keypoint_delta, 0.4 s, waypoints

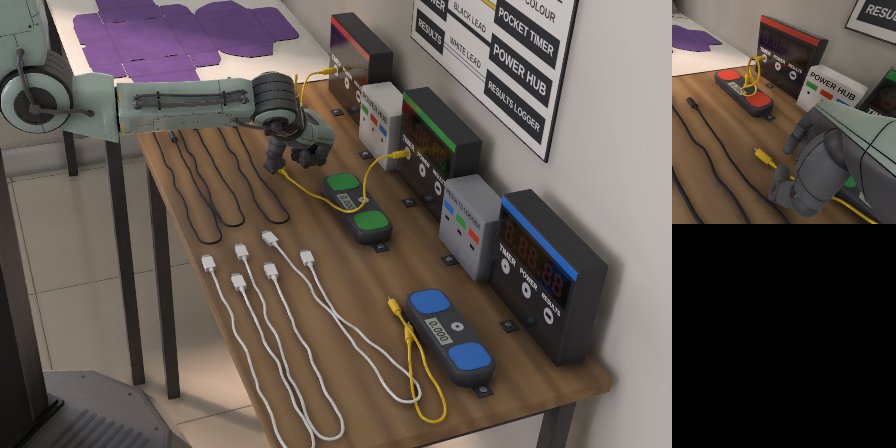R -52 889 1451, -24 94 24, 70 -1 71, 9, tips 22 37 129, 23 76 130, 8 52 89, -13 48 80. Base. Camera 1702, 2 57 82, 100 -4 0

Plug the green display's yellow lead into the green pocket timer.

R500504488475485522483485527t500500500i500500500m500500500r500500500 B500500500
